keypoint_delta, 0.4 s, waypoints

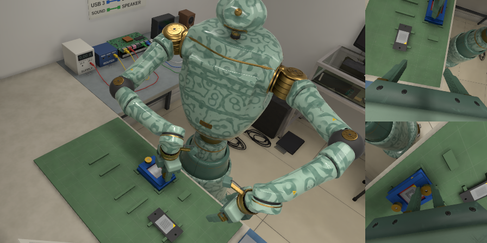R 55 874 647, 0 100 0, 41 0 -91, 25. L 227 793 477, -36 87 35, 68 -1 73, 93. Base. Camera 935, 9 68 73, 99 -13 0

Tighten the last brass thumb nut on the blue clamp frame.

R499500500513501479486501522 L500500500 B500500500
